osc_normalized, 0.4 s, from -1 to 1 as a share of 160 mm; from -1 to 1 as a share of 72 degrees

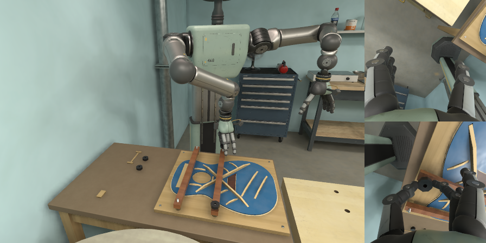R 298 -21 94, 0 0 -100, 100 7 0, 26, tips 0 -23 144, 23 78 145, 0 20 146, -23 77 145. L 371 415 276, -1 1 -100, 0 -100 -1, 126, tips 0 76 145, 23 -74 147, 0 -74 147, -23 -74 147. Base. Camera 1226 -391 670, -90 15 -41, 17 98 -3

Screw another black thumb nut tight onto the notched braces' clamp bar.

[-0.003, 0.002, -0.023, -0.003, 0.000, 0.003, 0.84, 0.000, 0.000, 0.000, 0.000, 0.000, 0.000, 0.000, 0.000, 0.000, 0.000, 0.000, 0.000, 0.000, 0.000, 0.000, 0.000, 0.000, 0.000, -1.00, 0.000, 0.000, 0.000, 0.000, 0.000, 0.000, 0.000, 0.000, 0.000, 0.000, 0.000, 0.000, 0.000, 0.000, 0.000]
